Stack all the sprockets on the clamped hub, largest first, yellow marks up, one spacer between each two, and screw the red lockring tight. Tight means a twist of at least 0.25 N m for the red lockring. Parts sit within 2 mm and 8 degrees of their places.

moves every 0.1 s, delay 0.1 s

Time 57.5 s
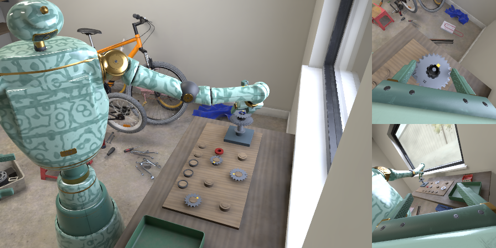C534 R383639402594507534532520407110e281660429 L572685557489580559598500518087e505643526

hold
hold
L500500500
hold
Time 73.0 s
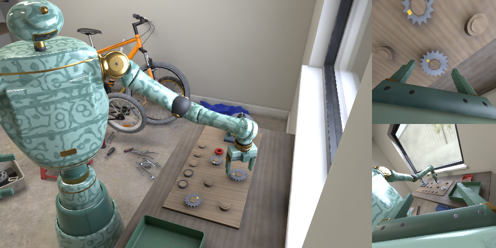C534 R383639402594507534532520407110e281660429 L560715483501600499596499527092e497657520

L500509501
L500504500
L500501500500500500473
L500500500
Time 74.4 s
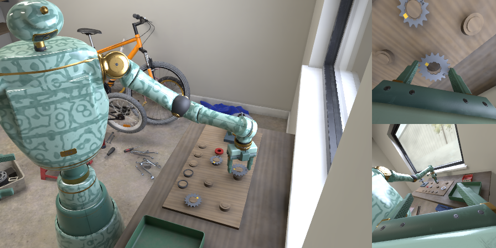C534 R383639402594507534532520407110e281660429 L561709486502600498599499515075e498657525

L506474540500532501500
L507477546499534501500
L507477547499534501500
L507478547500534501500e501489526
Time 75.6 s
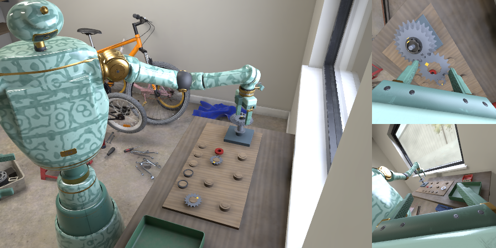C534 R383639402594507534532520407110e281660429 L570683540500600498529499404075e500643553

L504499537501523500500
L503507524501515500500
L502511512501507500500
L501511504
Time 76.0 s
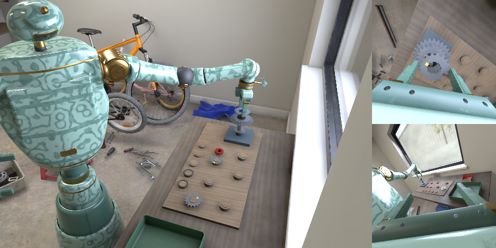C534 R383639402594507534532520407110e281660429 L572684554499600500500500400075e500639555

L500508501500501499500
L499505500
L499503500
hold
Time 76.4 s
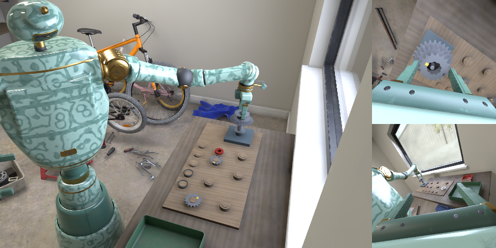C534 R383639402594507534532520407110e281660429 L572687554500600500498500400075e500640555

hold
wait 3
L500500501500499500500
L500502502501499500500
L501503503501499499500
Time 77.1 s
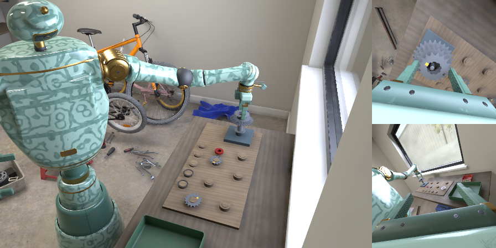C534 R383639402594507534532520407110e281660429 L572687554500600500498500400075e500641555

L501503503501499499500
L500503502
L499503501
L500503500
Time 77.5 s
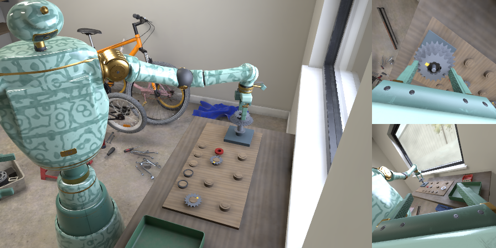C534 R383639402594507534532520407110e281660429 L572689555501600501500501400075e500641555

L502502500
hold
L499500500
hold
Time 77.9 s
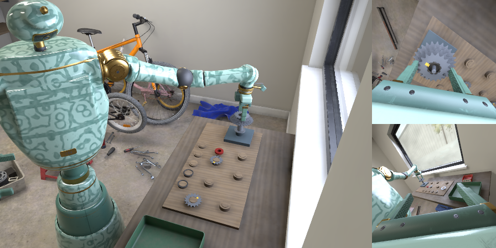C534 R383639402594507534532520407110e281660429 L573690555501600501500501400075e499641555

L501500501
hold
L499499501
hold
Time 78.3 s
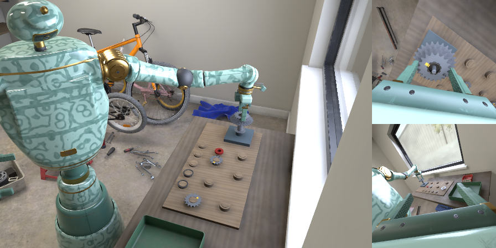C534 R383639402594507534532520407110e281660429 L572690555501600501500501400075e500641555

L500500500
L501501500
L500502500
L500504500
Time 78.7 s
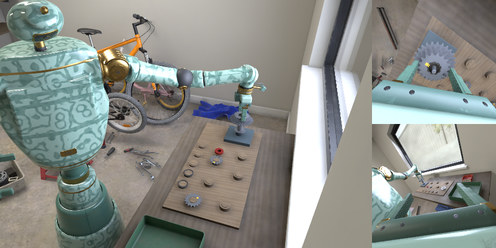C534 R383639402594507534532520407110e281660429 L572690555501600501500501400075e500641555

L500505500
L500504500
hold
hold
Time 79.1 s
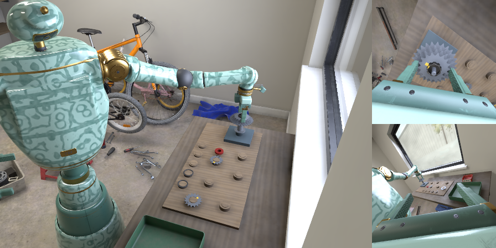C534 R383639402594507534532520407110e281660429 L573692555501600501500501400075e499642554

hold
L500500500500500500510
hold
hold
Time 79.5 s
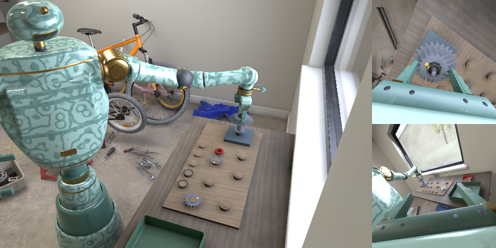C534 R383639402594507534532520407110e281660429 L573692555501600501500501400085e499642554

hold
L499496500
L499490500
L494487493500500499472
L485487481501500497500
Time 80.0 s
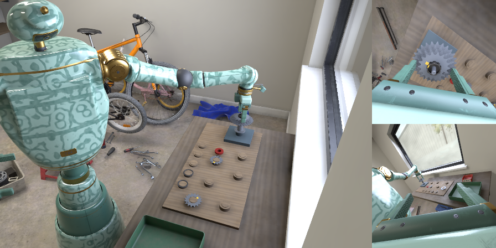C534 R383639402594507534532520407110e281660429 L572690555501600501500501400085e499642555

L474494471501500494500
L465503463500501490500e463546510
L461510459500501488500e459546507
L460512458500501487500e459540504
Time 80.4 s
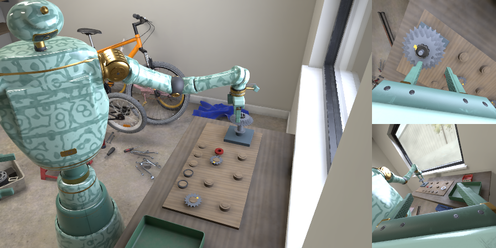C534 R383639402594507534532520407110e281660429 L562688544511599502499502400057e489655559

L461513457499501488500e461534500
L460514456499502488500e462530497
L460514456499502488500e462527495
L460513456499501487500e463524493
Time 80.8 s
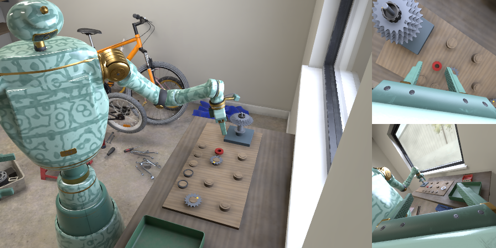C534 R383639402594507534532520407110e281660429 L545693526530595501498502400057e472671560

L460513455499501487500e464521492
L460513456499502487500e467517493
L460513456499502487500e469514494
L461513457499502487500
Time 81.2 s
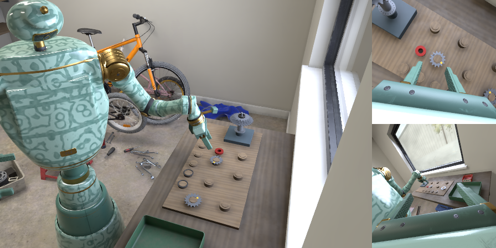C534 R383639402594507534532520407110e281660429 L528698508548588499497501400057e457680558

L463515459499501488500
L467520464500501489500
L476521474500501491500
L487519487499501495500
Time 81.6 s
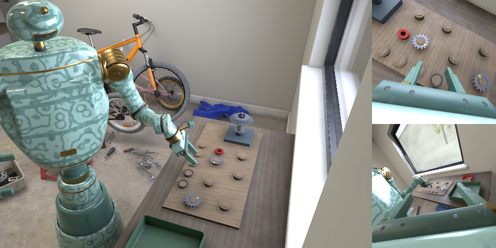C534 R383639402594507534532520407110e281660429 L512705491563578498496500400057e447684555

L495514496499501498500
L499508499
L500504500
hold
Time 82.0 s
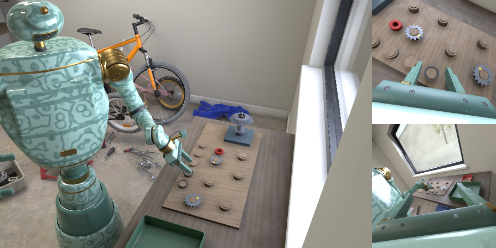C534 R383639402594507534532520407110e281660429 L508711487567574496495500400057e446683556

hold
hold
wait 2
L500503501
L499507501
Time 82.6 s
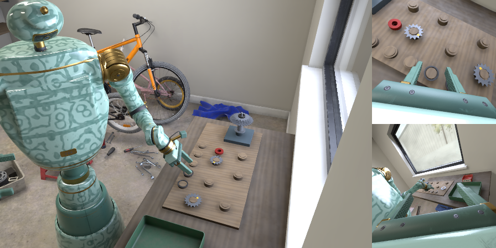C534 R383639402594507534532520407110e281660429 L508711487567574496494500400057e446683556

L499512501
L499515501499500500500
L499514501
L499509501
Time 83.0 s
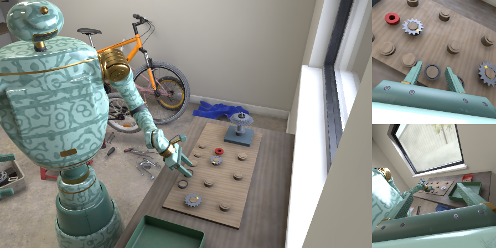C534 R383639402594507534532520407110e281661429 L508717487567574495494499400057e446682558

L499504500
L500501500500500500473
hold
hold
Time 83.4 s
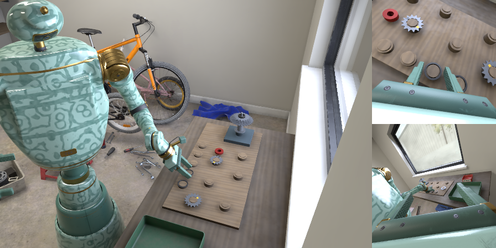C534 R383639402594507534532520407110e281660429 L508718487567574495494499400043e447682558

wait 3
L500498500
L500493500
L501486501
L507475507
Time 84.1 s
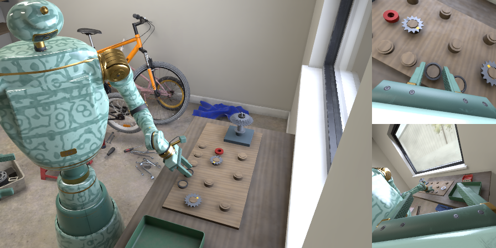C534 R383639402594507534532520407110e281661429 L508717487567574495494499400043e446682558

L515468516
L527470529500501500500
L537476539
L542479544500501500500e517473533
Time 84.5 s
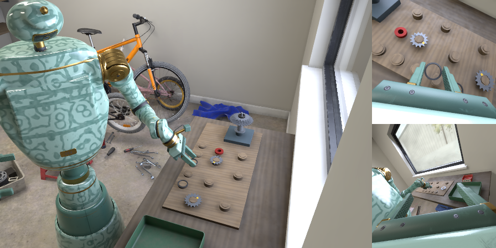C534 R383639402594507534532520407110e281661429 L516704496567574495493499400043e452676566

L542479545500501500500e514471532
L542479546e513469530
L542479546500501500500e511470527
L542479546e510472523
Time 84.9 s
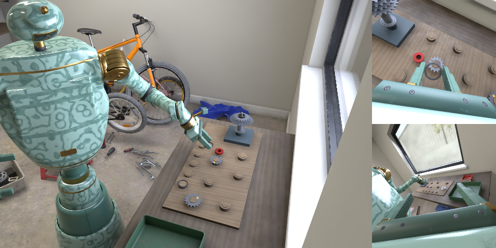C534 R383639402594507534532520407110e281660429 L535696515566575494491499400043e458664579

L541479545500501499500e509475518
L541479544500502499500e509477514
L542479545e511478511
L541480545500501500500e513480507
